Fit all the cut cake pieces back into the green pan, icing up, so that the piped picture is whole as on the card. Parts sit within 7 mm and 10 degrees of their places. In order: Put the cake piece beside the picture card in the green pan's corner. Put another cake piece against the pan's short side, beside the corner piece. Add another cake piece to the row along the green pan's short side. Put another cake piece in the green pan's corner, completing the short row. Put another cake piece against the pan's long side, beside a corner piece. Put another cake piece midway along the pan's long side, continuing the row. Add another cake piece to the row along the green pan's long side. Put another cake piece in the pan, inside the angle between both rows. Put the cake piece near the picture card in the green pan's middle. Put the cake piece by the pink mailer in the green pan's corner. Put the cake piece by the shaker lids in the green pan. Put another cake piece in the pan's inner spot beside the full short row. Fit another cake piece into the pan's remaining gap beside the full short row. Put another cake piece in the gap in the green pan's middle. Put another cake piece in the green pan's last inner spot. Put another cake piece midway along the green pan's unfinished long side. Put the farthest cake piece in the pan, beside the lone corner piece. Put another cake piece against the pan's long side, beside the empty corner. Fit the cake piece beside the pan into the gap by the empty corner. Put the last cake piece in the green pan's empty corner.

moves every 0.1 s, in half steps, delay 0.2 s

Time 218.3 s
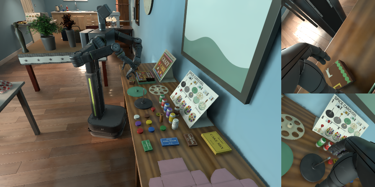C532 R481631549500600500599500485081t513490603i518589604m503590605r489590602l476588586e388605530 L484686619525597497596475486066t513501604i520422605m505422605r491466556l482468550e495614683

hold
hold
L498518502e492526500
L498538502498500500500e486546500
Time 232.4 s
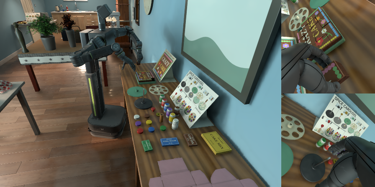C532 R481632549500600500599500485081t513490603i518589604m503590605r489590602l476588586e388605530 L502672698489596524462474589033t513484604i520438605m506438605r492467549l482467544e468598771

L571498374498428498500
L571498374498428498500
L571500376500428498500r500499499
L571500376500428498500e573520364
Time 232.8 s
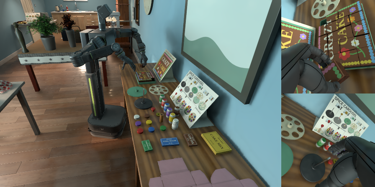C532 R481631549500600500599500485081t513490603i518589604m503590605r489590602l476588586e387605530 L517671673479596516425474561033t513484604i520438605m506438605r492466548l482466543e486600753

L571500376500428498500e561514360
L571502376500428496500
L571512376500428496500
L569524382500432496500
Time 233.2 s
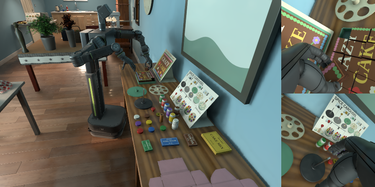C532 R481632549500600500599500485081t513490603i518589604m503590605r489590602l476588586e387605530 L529672651474596507407473524033t513484604i520438605m506438605r492465548l482466543e498603729

L563534390500436498500
L552538410498446498500
L536534436498460496500
L520524464500476496500
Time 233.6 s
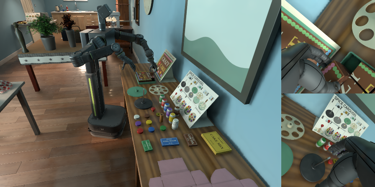C532 R481632549500600500599500485081t513490603i518589604m503590605r489590602l476588586e387605530 L539677634473596498404473492033t513484604i520438605m506438605r492465548l482466543e499609702

L508514486
L502506498500496498500
Lt501492499m499504500r500499500
hold
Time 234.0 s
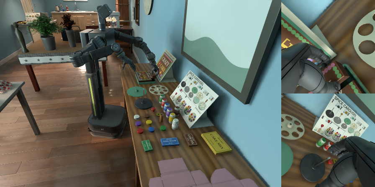C532 R480632549500600500599500485081t513490603i518589604m503590605r489590602l476588586e387605530 L542680629475597495405474482033t513484604i520438605m506438605r492465548l482466543e498612693

hold
hold
L498498502
hold
hold
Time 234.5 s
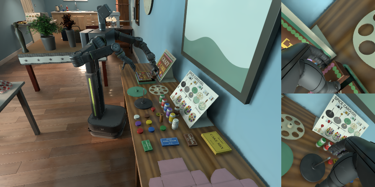C532 R481632549500600500599500485081t513490603i518589604m503590605r489590602l476588586e387605530 L542680629475597495405475482032t513483604i519438605m505438606r492464548l482466543e498612693

L498514504500502498500
L498528504500504498500
L492534506e496512498
L488526508
L488518508498502500500
L494514506t499493499i500505500m500504499
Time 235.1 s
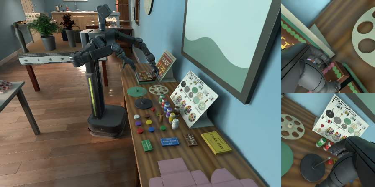C532 R481632549500600500599500485081t513490603i518589604m503590605r489590602l476588586e387605530 L542685629476597496405475483032t513483604i519438605m505438606r492464548l482466543e497614693

L498516504
L498520502
L498522502
L498520502
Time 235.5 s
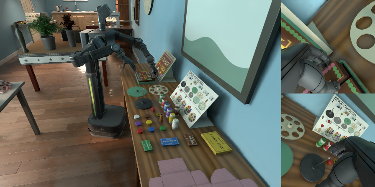C532 R481632549500600500599500485081t513490603i518589604m503590605r489590602l476588586e387605530 L541688630475597495405475484032t512483604i520439606m505438606r492464548l482466543e497616694

L498514502
hold
L498504502
hold
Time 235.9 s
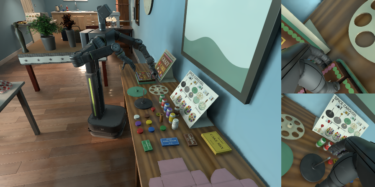C532 R480632549500600500599500485081t513490603i518589604m503590605r489590602l476588586e387605530 L541691630475597495405475484032t512484604i520439606m505438606r492464548l482466543e496617693

Lt502492499i500504499
hold
hold
Lt501496499i500502499m500502499
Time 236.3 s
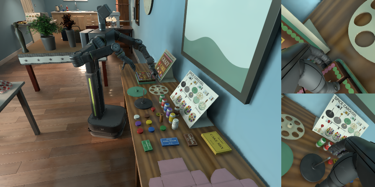C532 R481632549500600500599500485081t513490603i518589604m503590605r489590602l476588586e387605530 L541691630475597495405475484032t512484604i520439606m505439606r492464548l482466543e496618693

L500496504t499500500i499500500m500499500
L502492504t499501500i500499500
L502486504t499502500i500498500m500498500
L498474502t500502500i500498500m500498500
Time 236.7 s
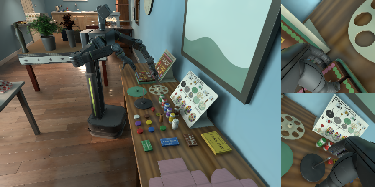C532 R481632549500600500599500485081t513490603i518589604m503590605r489590602l476588586e387605530 L541691630475597495405475484034t512485604i520438605m505438605r492464548l482466543e496618693

L494458502t500504500i500495500m500496500r500501501l500500501
L486436506t501509500i500490500m500491500r500502503l500501503
L478420512t501513500i500486500m500487500r500503503e518442530
L464416524t501513500i500486500m500486500r500501505l501502503e520422540
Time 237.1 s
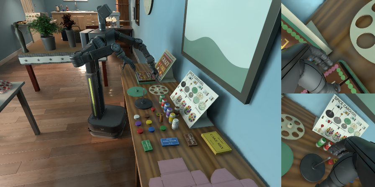C532 R481632549500600500599500485081t513490603i518589604m503590605r489590602l476588586e387605530 L541686630476597495404475484040t511487604i520435605m505435606r492465548l482466544e498614695

L452418534l501501503e518408544
Re504500500 L442412540e512390546
L438402542502500502500r500500502e502370542
L438400542r500500502l500500501e492362532
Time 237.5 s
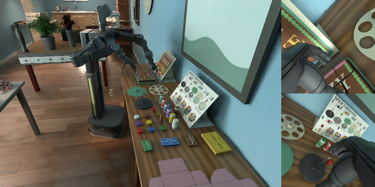C532 R481632549500600500599500485081t513490603i518589604m503590605r489590602l476588586e387605530 L534671635477597495404476484069t512501604i520419606m505420606r492466553l482467548e501599703

L444408540l500500501e482368526
L456428532l500500501e482404518
L470450522
L484474512
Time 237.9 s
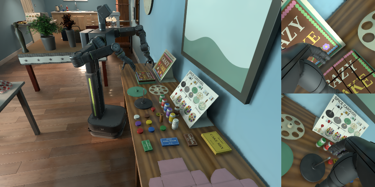C532 R480632549500600500599500485081t513490603i518589604m503590605r489590602l476588586e388606530 L525656640477597495404476484070t512502604i520419606m505419606r492466555l482467549e499577709

hold
L498496504
hold
hold
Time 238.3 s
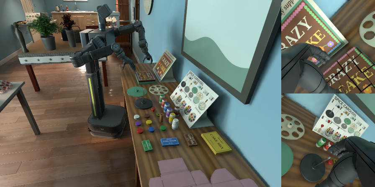C532 R481632549500600500599500485081t513490603i518589604m503590605r489590602l476588586e388606530 L522652642476597496404475484070t512502604i520419606m505419606r492466555l482467550e498574710

hold
hold
hold
hold
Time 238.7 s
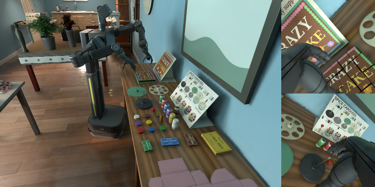C532 R480632549500600500599500485081t513490603i518589604m503590605r489590602l476588586e388606530 L522651642476597496404475484070t512502604i520419606m505419606r492466555l482467550e498574710

hold
hold
hold
hold
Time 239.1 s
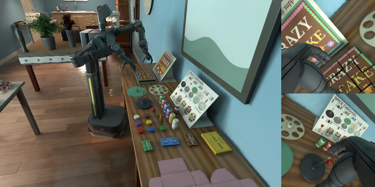C532 R481632549500600500599500485081t513490603i518589604m503590605r489590602l476588586e388606530 L523652642475597496405475484070t512502604i520419606m505419606r492466555l482467550e498574710

done
